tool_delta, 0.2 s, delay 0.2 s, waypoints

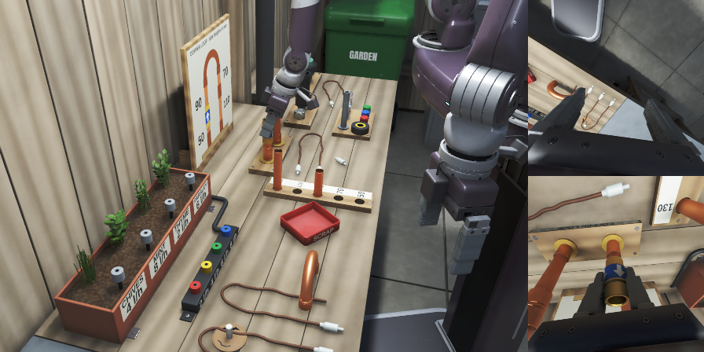R 9 629 1195, -34 94 6, -17 0 -99, 33. L 258 456 529, -1 100 0, 14 0 -99, 94. Base. Camera 744, 0 55 84, 100 0 0

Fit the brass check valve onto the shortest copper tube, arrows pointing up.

R501500503500500500519 L499499500500501500500 B500500500
